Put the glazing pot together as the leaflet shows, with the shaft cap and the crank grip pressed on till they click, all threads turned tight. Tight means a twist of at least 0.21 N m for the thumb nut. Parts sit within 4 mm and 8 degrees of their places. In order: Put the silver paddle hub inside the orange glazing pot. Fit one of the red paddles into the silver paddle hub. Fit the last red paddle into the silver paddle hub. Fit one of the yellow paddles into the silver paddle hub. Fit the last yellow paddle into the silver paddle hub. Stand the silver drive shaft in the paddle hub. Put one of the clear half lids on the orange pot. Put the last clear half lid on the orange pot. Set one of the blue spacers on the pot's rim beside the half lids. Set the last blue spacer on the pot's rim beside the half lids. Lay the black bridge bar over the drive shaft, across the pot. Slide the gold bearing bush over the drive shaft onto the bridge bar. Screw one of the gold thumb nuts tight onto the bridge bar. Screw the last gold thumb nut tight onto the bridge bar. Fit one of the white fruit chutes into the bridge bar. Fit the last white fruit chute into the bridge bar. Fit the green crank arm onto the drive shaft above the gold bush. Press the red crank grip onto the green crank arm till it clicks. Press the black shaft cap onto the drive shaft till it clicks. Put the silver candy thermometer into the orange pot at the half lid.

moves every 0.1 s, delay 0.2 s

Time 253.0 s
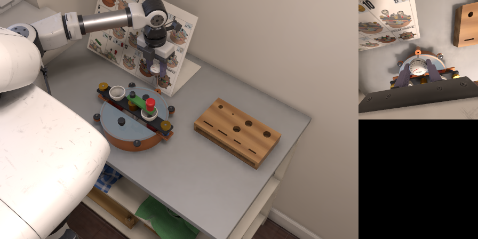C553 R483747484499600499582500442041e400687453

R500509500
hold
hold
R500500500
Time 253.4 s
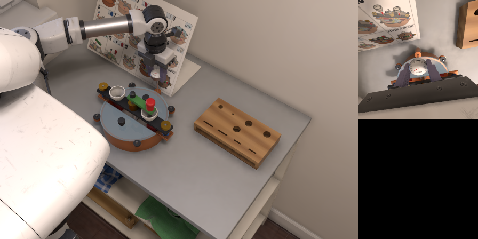C553 R483750484499600499582500442041e400689453

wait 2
R500508500
R500516500
R500523500
R499525500
R499522500
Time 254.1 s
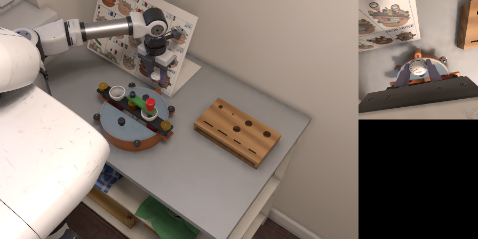C553 R483754484499600499582500442041e400692454

R500517500
R500508500
R500503500
hold
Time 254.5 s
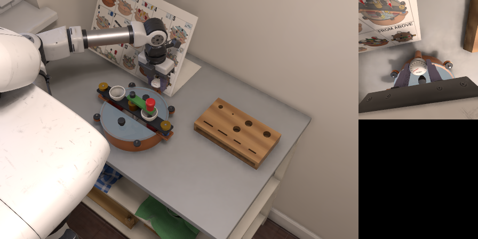C553 R483762484499600499582500442041e400695454

R500501500499500500500
hold
hold
R500501499500500500513
